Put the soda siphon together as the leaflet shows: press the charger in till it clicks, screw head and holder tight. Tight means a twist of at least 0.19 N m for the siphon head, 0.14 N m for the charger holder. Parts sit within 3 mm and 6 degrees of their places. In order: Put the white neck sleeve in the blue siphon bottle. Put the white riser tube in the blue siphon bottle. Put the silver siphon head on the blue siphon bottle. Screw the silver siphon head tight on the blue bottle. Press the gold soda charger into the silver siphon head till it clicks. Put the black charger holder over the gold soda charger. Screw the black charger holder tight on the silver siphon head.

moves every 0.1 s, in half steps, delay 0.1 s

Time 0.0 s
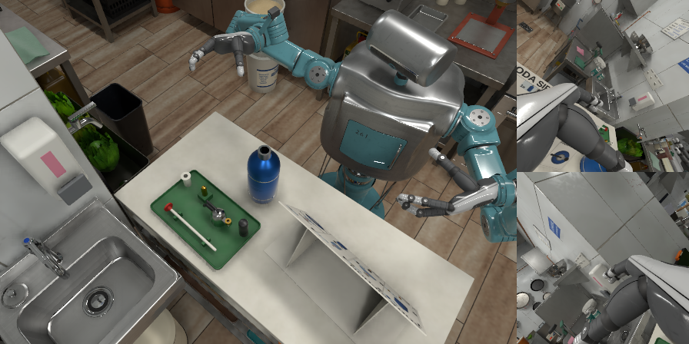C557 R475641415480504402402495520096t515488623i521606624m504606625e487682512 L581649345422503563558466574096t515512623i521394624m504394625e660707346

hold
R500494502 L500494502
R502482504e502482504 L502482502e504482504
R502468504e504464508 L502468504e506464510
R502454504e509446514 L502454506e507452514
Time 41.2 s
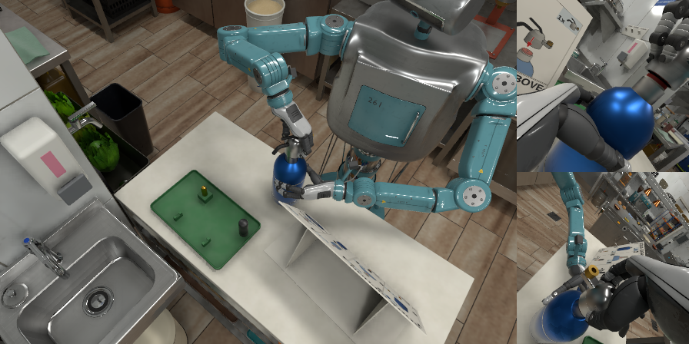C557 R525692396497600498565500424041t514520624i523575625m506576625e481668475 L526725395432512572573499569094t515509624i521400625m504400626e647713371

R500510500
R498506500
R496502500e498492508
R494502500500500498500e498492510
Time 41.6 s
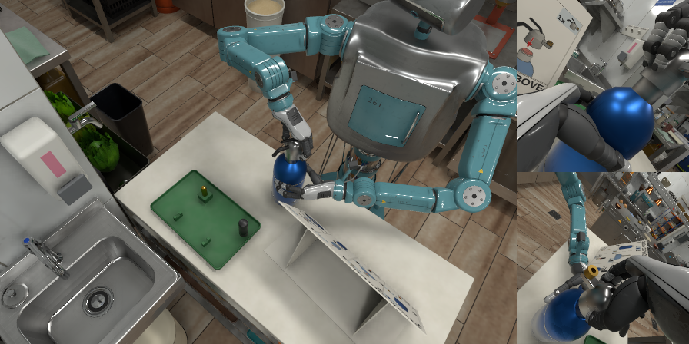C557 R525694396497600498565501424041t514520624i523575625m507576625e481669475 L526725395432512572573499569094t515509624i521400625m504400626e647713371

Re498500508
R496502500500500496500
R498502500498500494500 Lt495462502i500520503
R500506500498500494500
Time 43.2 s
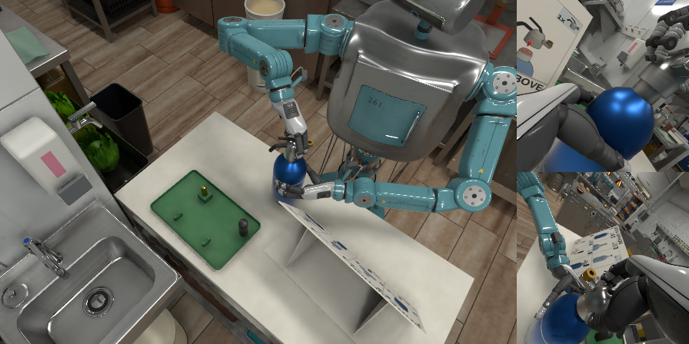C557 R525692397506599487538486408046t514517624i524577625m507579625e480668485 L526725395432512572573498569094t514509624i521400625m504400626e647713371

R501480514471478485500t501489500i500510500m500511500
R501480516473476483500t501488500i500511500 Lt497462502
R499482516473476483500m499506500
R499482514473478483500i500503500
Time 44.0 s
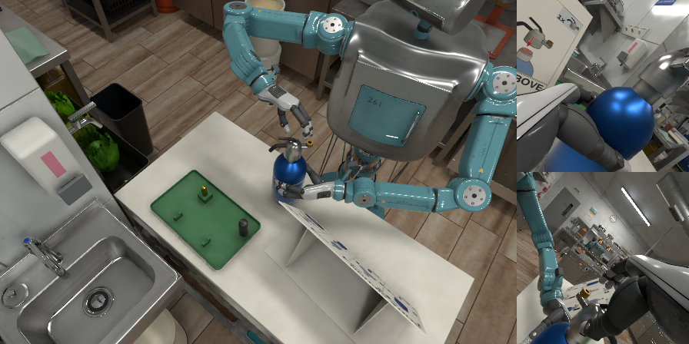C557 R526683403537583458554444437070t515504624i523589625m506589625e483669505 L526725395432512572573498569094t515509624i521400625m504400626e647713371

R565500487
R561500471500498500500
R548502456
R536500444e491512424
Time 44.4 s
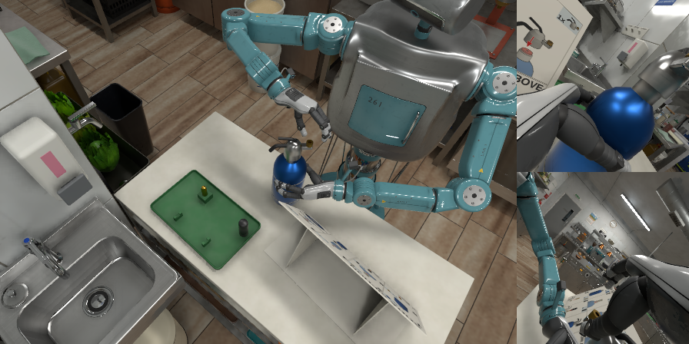C557 R539683399539582457555442439070t515504624i523589625m506589625e482671500 L526725395432512572573498569094t515509624i521400625m504400626e647713371

R517500437e495508426
R499500434e499510432
R479502437500498500500e501514442 Lt498462503i499521503
R461502444e502514456
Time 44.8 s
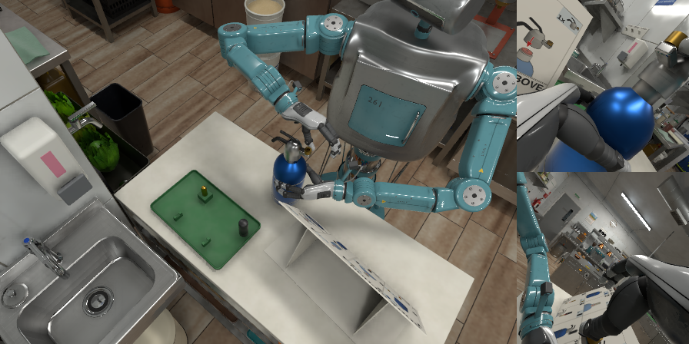C557 R542683386539582458555443439070t516504624i523589625m506589625e481674484 L526725395432512572573498569094t515509624i521400625m504400626e647712371

R446500458t499501500
R439500475498500500500
R434500495
R434502511
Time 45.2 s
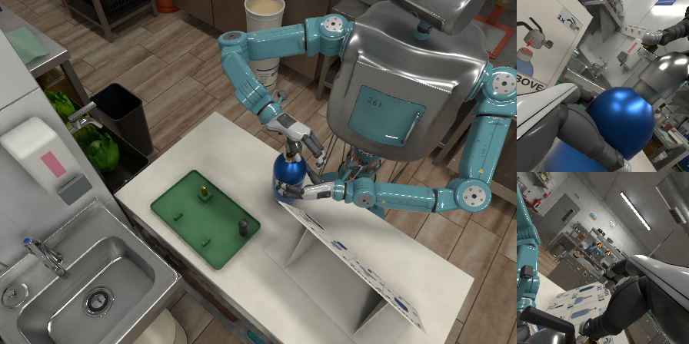C557 R530683378539582458556442440069t516505624i523589625m506589625e481676478 L526725395432512572573498569094t515509624i521400625m504400626e647713371

R439502529500498500500
R450502544
R467502558t499499500
R485502565
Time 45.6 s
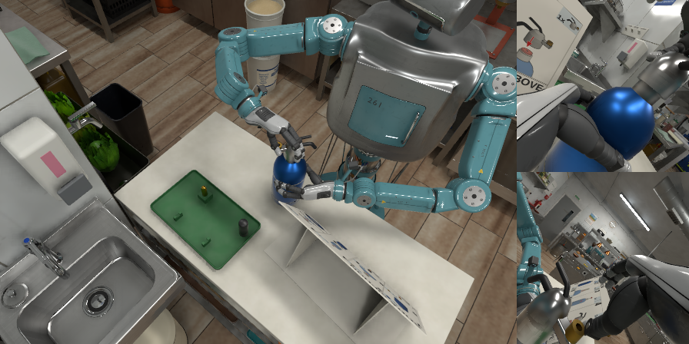C557 R518683385540582458556442441068t514506624i523589625m506589625e481677484 L526725395432512572573499569094t515510624i521400625m504401626e647713371

R503500566t500498500
R521500563500498500500t501498500
R539500554
R552502542502498500500t502499500
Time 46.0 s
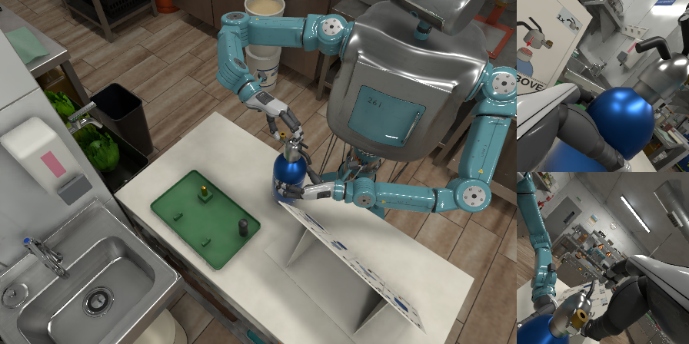C557 R520684399540582458556442441070t513504624i523589625m506589625e482674499 L526725395432512572573499569094t515510624i521400625m504401626e647713371

R561502525t503500500
R566500507t503500500
R565500487500498498500e493504474
R561500469t502501500
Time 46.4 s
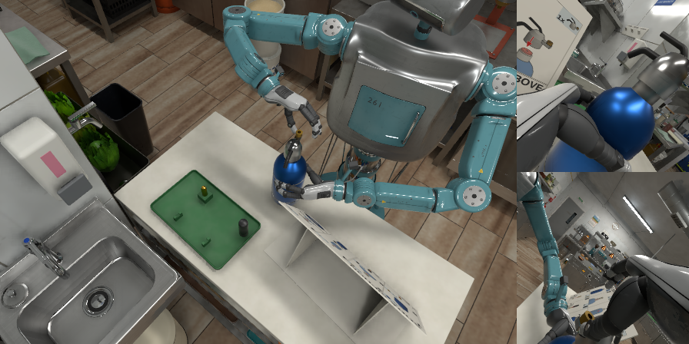C557 R534684403540582459557443441071t515503624i523589625m506589625e483671504 L526725395432512572573499569094t515510624i521400625m504401626e647713371

R548500454
R533502442t501502500
R515502435500498500500 Lt499462503
R497500432t500502500
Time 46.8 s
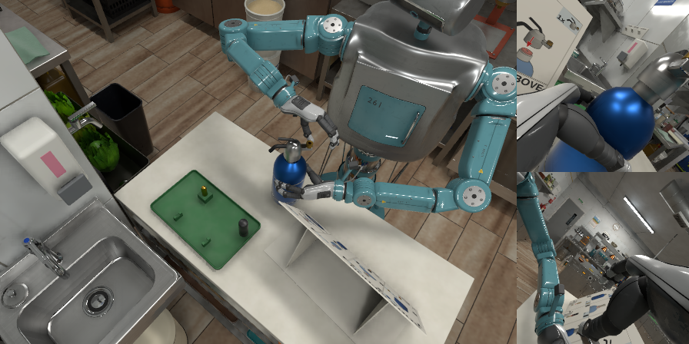C557 R543684393541582459557442442071t517503624i523589625m506589625e481674491 L526725395432512572573499569094t515510624i521400625m504401626e647713371

R477500437t499502500
R461500446t498502500
R448500460498500500500
R439500475t497501500
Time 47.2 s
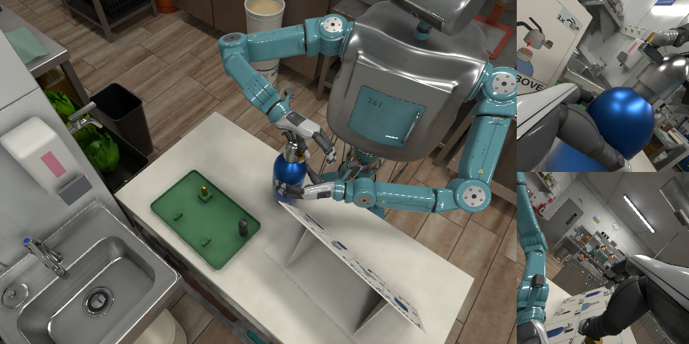C557 R537684380541582460558442442070t517505624i523589625m506589625e482678478 L526725395432512572573499569094t515510624i521400625m504401626e647713371

R434502493
R432502511t497500500
R439502531500498500500t497499500e498494534
R452502546t498498500e496488548
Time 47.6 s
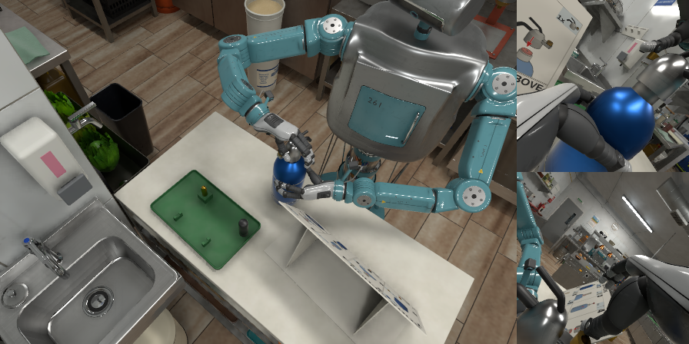C557 R523684380541581459558442442067t515507624i523589625m506589625e482680478 L526725395432512572573499569094t515510624i521400625m504401627e647713371

R469502557
R485502565t500497500
R505500566500498500500t501498500
R523500565t502498500
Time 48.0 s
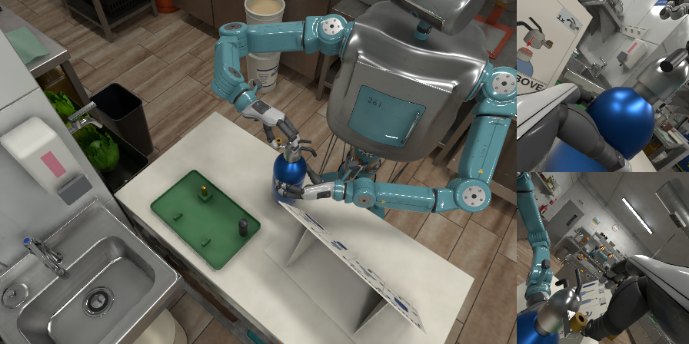C557 R518684392542581459558442443069t513505624i523589625m506589625e481677490 L526725395432512572573499569094t515510624i521400625m505401627e647713371

R539502554
R552502542502498500500t503499500
R563500523
R566500505t503500500
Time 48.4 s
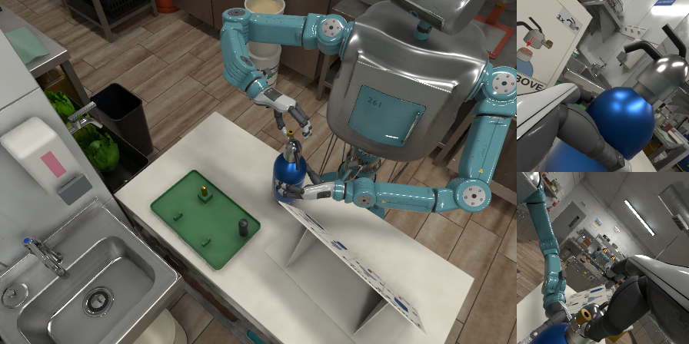C557 R527684403542582460559442443071t514503624i523589625m506589625e483673502 L526725395432512572573499569094t515510624i521400625m505401627e647713371

R563500485t503501500
R559500469500498500500
R548502454e493518430
R533500440t501502500e495516426
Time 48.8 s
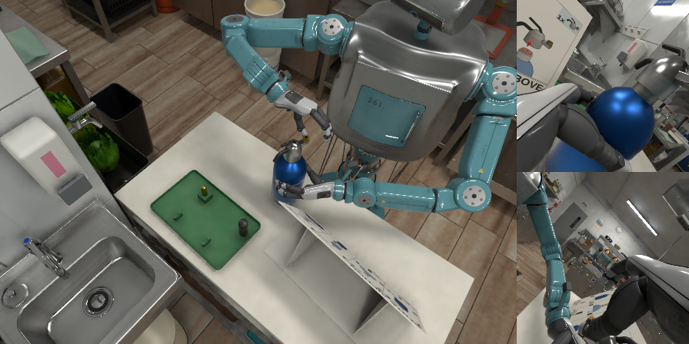C557 R540684399542582461560443444071t516503624i523589625m506589625e482675497 L526725395432512572573499569094t515510624i521400625m505401627e647713371

R515500433t500502500e499516426
R497502432e503518430
R475502439498498500500t498502501e504516448
R459500446
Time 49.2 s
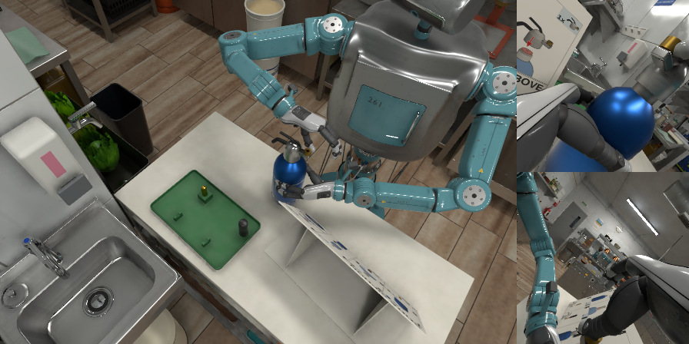C557 R542685385542582461560443444070t518504624i523589625m506589625e481678481 L526725395432512572573499569094t515510624i521400625m505401627e647713371

R446500460t497501500
R437500475500500500500t497501500
R434502495
R435502513t497499500
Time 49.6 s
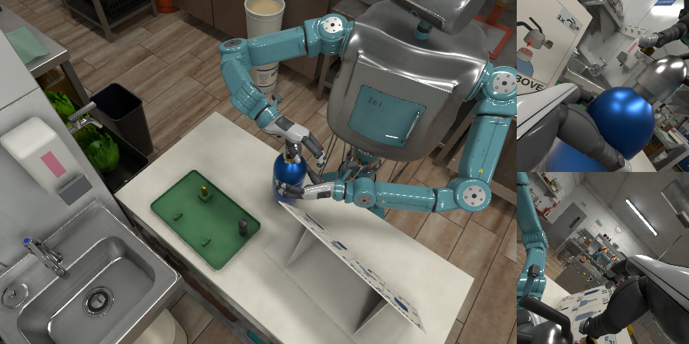C557 R530685378543582462560442445068t516506625i523589625m506589625e482681475 L526725395432512572573499569094t515510624i521400625m505401627e647713371

R441502533
R452502546500498500500t498498499
R469502559
R485500565t500497499e497480568
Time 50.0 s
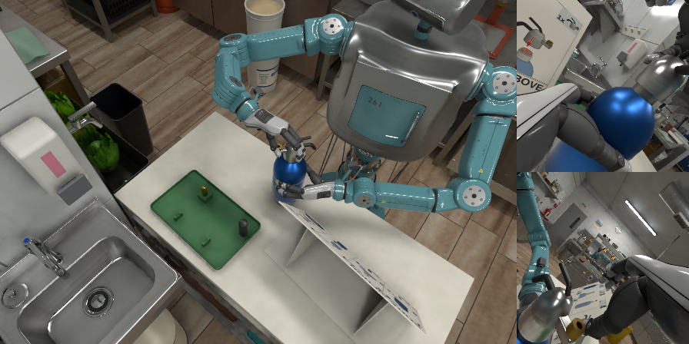C557 R519685386543582461561442445068t513506625i523589625m506589625e482681481 L526725395432512572573499569094t515510624i521400625m505401627e647713371

R505500566t502498500e501476570
R523502563500498500500t502498500e503474568
R540502552t503499500
R550500540t503499500
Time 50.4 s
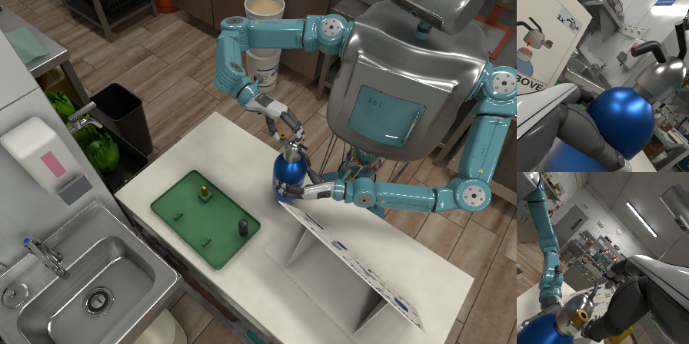C557 R521685400543582461561442446070t513504624i523589625m506589625e482676496 L526725395432512572573499569094t515510624i521400625m505401627e647713371

R537500524t503500500
hold
R502500500t502501501
hold
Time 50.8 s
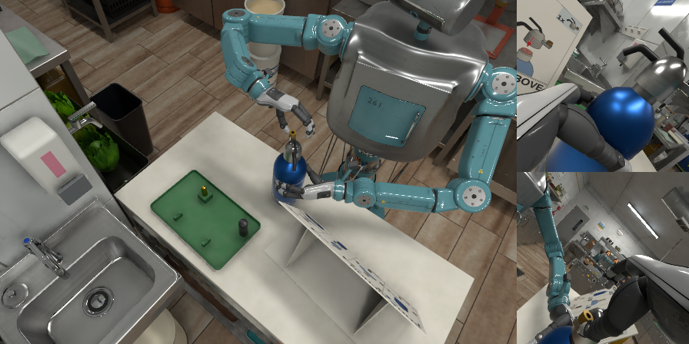C557 R527685404543582462561442446071t515503624i523589625m506589625e483673502 L526725395432512572573499569094t515510624i521400625m505401627e647713371

R498500498500498500500
R477494487502484500500t502501500
R457488470502470500500t501501500
R456484454500464500500t499501500
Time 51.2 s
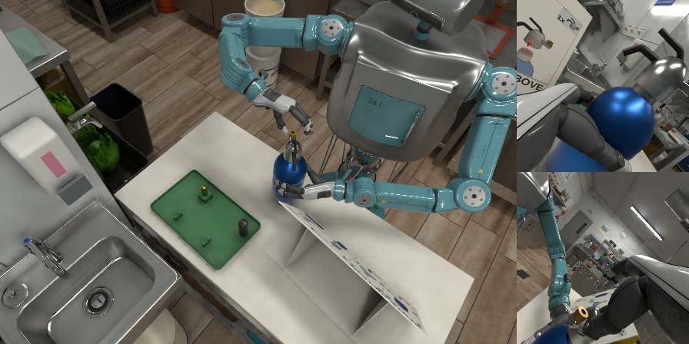C557 R524684402546582466565443451070t517504625i523589625m506589625e482675499 L526725395432512572573499569094t515510624i521400625m505401627e647713371

R470486447500462500500i500498500m500498500 Lt497462503
R490500462506468510500t499504500i500495500m500495500
R509516484511476524500
R516524497511482532500i500495500m500495500
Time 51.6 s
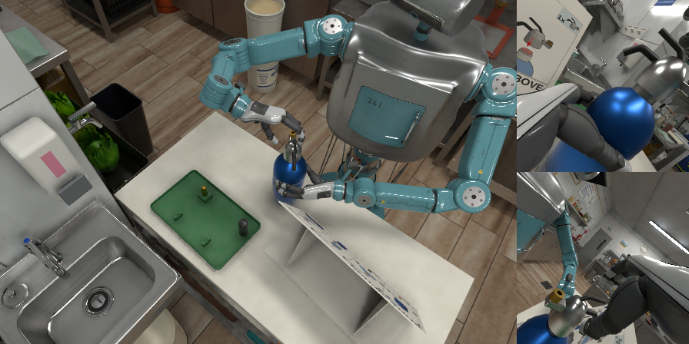C557 R520683394549585480578447467065t516506625i523586625m506586625e482680476 L526725395432512572573499569094t515510624i521400625m505401627e647713371

R516526501511482532500t499503500
R514528501509482532500t499503500
R514528501507482532500t500501500
R514528503507482530500t500509499i500495499m500495499e507482472
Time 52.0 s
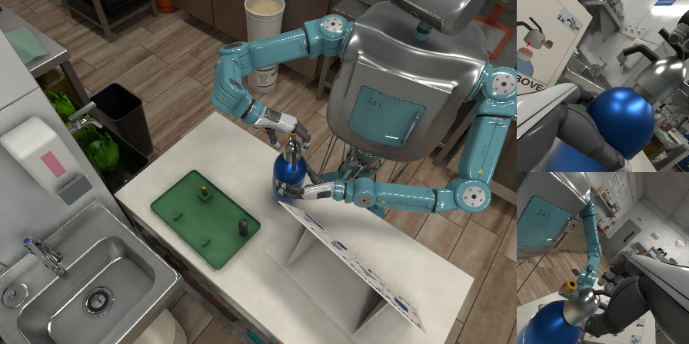C557 R522689395530595492592469475058t515509625i523583625m506583625e483678467 L526725395432512572573499569094t515510624i521400625m505401627e647713371

R514526503507482530500t500499500i501500500m500499500
R512526503505482532500t500508499i500496500m500496499
R512528503503482530500t500498500i500502500m500502500
R506518502503488520500
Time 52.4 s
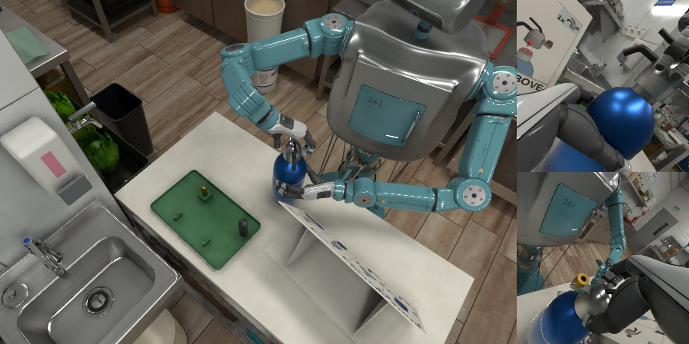C557 R524695396508600500599492487051t515514624i524580625m506580625e485675461 L526725395432512572573499569094t515510624i521400625m504401627e647713372

Ri500503500
hold
Rt500503500i500498500m500498500
Rt500509500i500491500m500492500
Rt500512500i500488500m500489500
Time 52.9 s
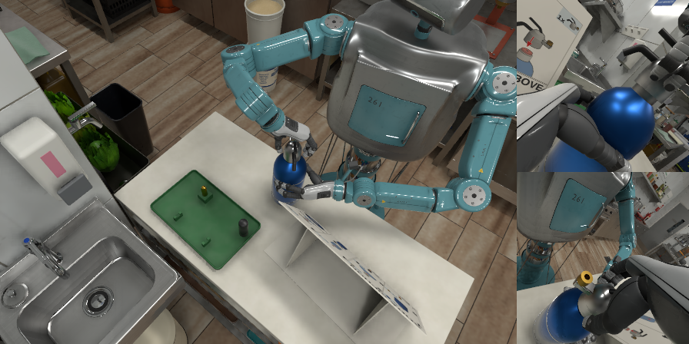C557 R525697396502600501600498491054t515512624i524582625m506582625e485674459 L526725395432512572573499569094t515510624i521400625m504401627e647713372

R500502500t500502500i500499500m501500500
Rt501509498i500498499m500499499
Rt501519496i499494499m500494498
Rt502526494i499489498m500489497
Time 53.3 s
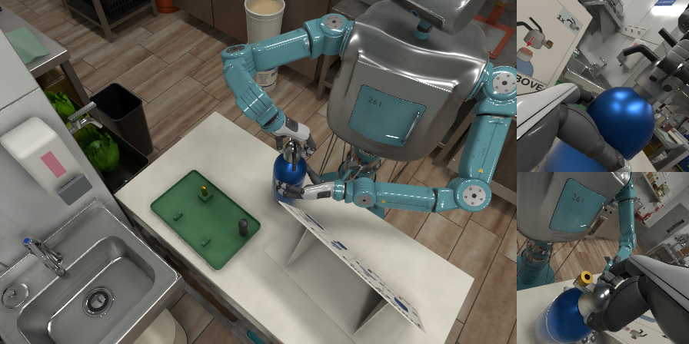C557 R525697396502600501600498491045t515517624i524577625m506577625e485674459 L526725395432512572573499569094t515510624i521400625m504401627e647713372

hold
Rt502526494i499487498m500487497
hold
R502500500500504500500
R502502500500530500500
R500502500500562500500
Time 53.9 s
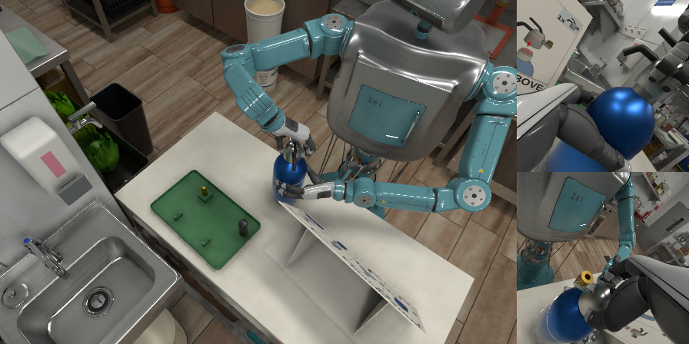C557 R525697396501600501599499487040t515519624i524574625m507575625e485674459 L526725395432512572573499569094t515510624i521400625m504401627e647713372

R500502500498578500500
R500502500498580498500
R500502500500582498500e489484559
R500502500500580498500
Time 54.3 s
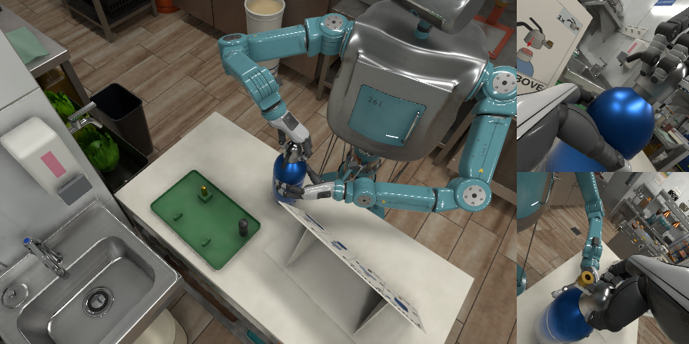C557 R525697396501600500577499436040t515519624i524574625m507575625e482674471 L526725395432512572573499569094t515510624i521400625m504401627e647713371

R500500498498568498500
R500500498500556498500
R498500498500550500500
R498500498500548500500t507526493
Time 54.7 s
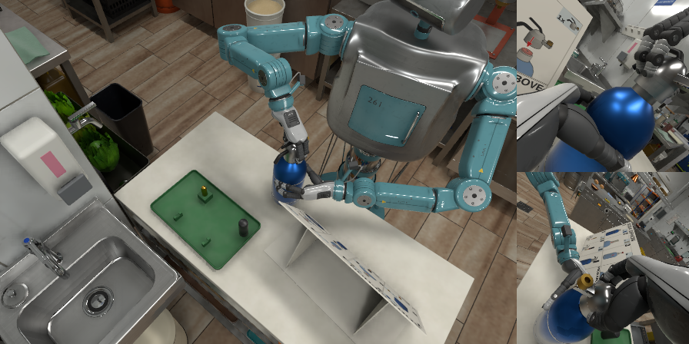C557 R525697397501600499539499408040t512520624i525574625m507575625e481671479 L526725395432512572573499569094t515510624i521400625m504401627e647712371

R498500498498548500500
R496500498500548500500
R496500498500534500500t509526493
R496500498500518500500t508521495i497492498m499490497
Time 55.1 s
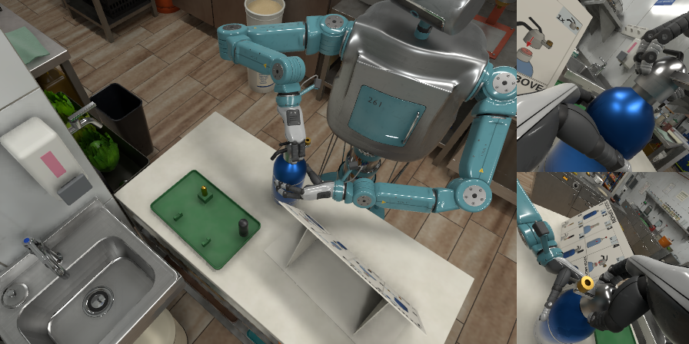C557 R525698396501600498508498400039t511520624i525573625m507576625e481670478 L526725395432512573573499568094t515509624i521400625m504400627e647712371

R496500498500506502500t504508499i499497500m499496499
R494498500502500502500t501499500i500501500m500501500
Rt501499500i500502500
R496498498t500499500i500502500m500502500
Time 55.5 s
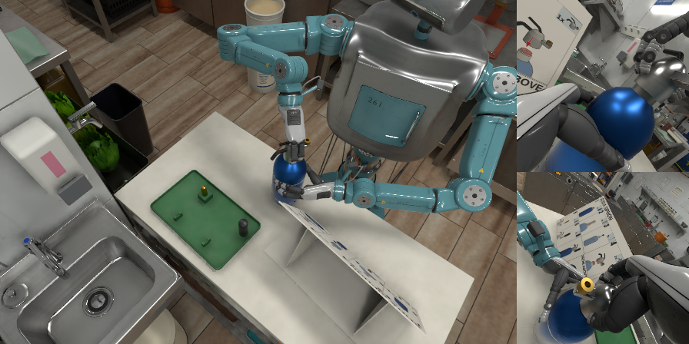C557 R525698396501600498506498400042t511518624i526574625m507577625e481670478 L526725395432512573573499568094t515509624i521400625m504401627e647712371

Rt500498500i499502500m500502500
Rt500495500i499504500m500505500
Rt502494500i499506500
Rt503495500i499505500m499502500
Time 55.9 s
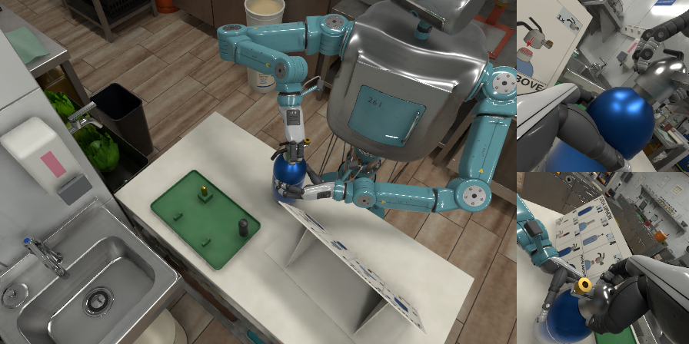C557 R525697396501600498505498400049t511514624i525578625m507580625e481670478 L526725395432512572573499569094t515509624i521400625m504401627e647712371

Rt503498500i499502500
Rt502500500
Rt501501500
hold
R502500502
hold
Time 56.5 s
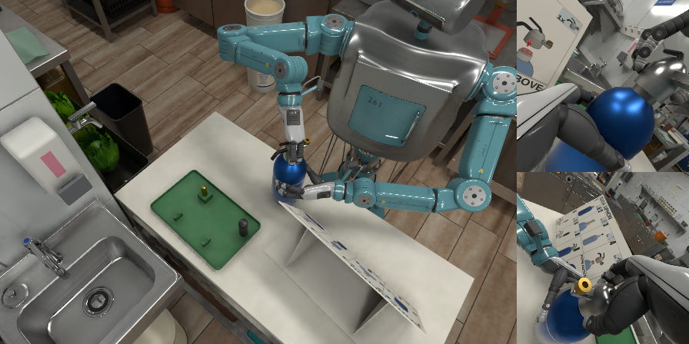C557 R525697396501600499505499400054t515512624i524581625m506581625e481670477 L526725395432512572573499569094t515509624i521400625m504401627e647713371

R500500500
hold
R500480500
R500436500
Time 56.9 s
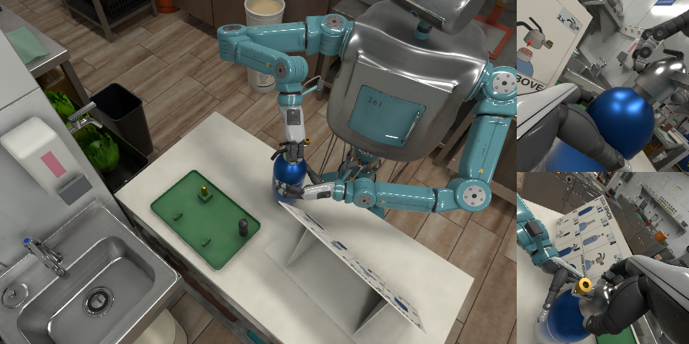C557 R525697396501600499505499400054t515512624i524581625m506581625e481670477 L526725395432512572573499569094t515510624i521400625m504401627e647713371

R490410498498500502500t500505500i500495500m500495500e501460486
R474414499494498504500e502462498
R448438500488496509500t500505500i500495500m500495500e499480524
R418470498483494515500t500504500i500495500m500495500
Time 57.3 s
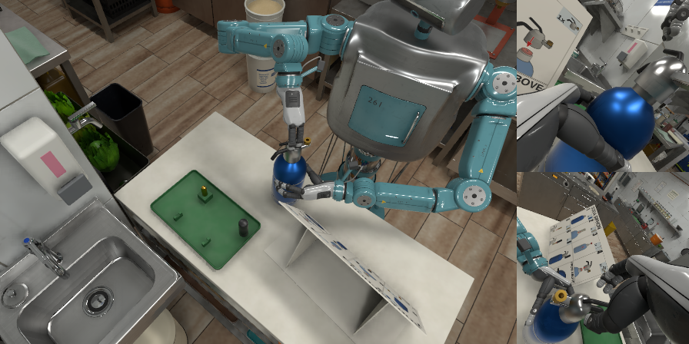C557 R521680396498600495506495400046t515516624i524577625m506577625e481663476 L526725395432512572573499569094t515509624i521400625m504401627e647713371

R398494497477492521500t500504500i500495500m500495500
R392504497475492521500i500496500
R394510499475492521500t500504500
R396522499475492523500t500504500i500498500m500497499
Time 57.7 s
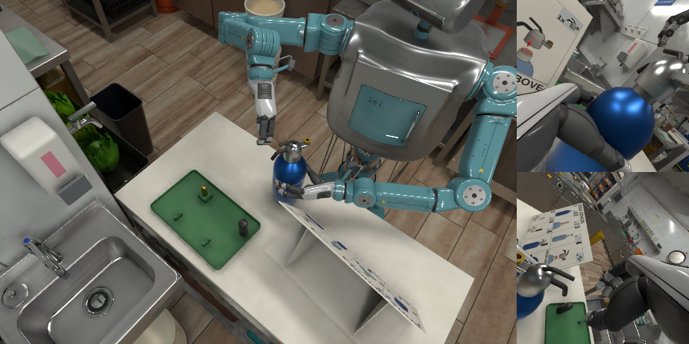C557 R499678395485597479513480403037t515520624i524572625m506572625e481665489 L526725395432512572573499569094t515509624i521400625m504401627e647712371

R400536497479492519500t500500501i500499500m500499500
R408554496490492508500t500503500i500498500m500498500
R418570496504492498500t500501500i500501500m500501500
R430584493514492489500t500501500i500501500m500501500
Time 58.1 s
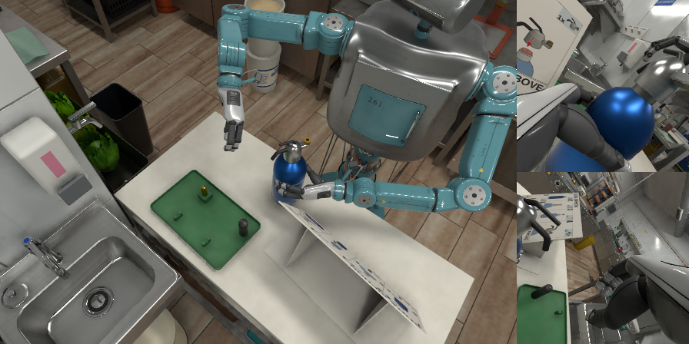C557 R478687394478592467521472406033t515522625i524570625m506570625e482668501 L526725395432512572573499569094t515509624i521400625m504401627e647712371

R442594493517492487500i500501500
R452602494519492485500
R458602496519492485500e496522460
R460602494517492487500
